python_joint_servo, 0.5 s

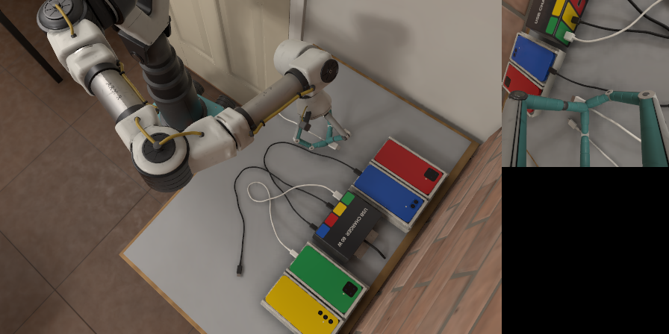R joints 97 28 -95 99 -119 84 87, 633 -42 13, 46 -11 -88, -86 20 -47, 0, tips 0 -2 164, 8 2 167, -7 3 166. Torso joints 263. Camera 718 -477 955, -24 28 -93, 85 52 -6
arm.servo_j([1.697, 0.482, -1.652, 1.735, -2.071, 1.461, 1.524])
arm.gripper.move(0.000)
arm.move_thumb(0.000, -0.002, 0.164)
arm.move_index(0.008, 0.002, 0.167)
arm.move_middle(-0.007, 0.003, 0.166)
torso.move(0.263)

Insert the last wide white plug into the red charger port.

arm.servo_j([1.704, 0.526, -1.650, 1.751, -2.068, 1.458, 1.507])
arm.move_thumb(0.000, 0.005, 0.160)
arm.move_index(-0.007, -0.003, 0.159)
arm.move_middle(0.006, -0.004, 0.158)
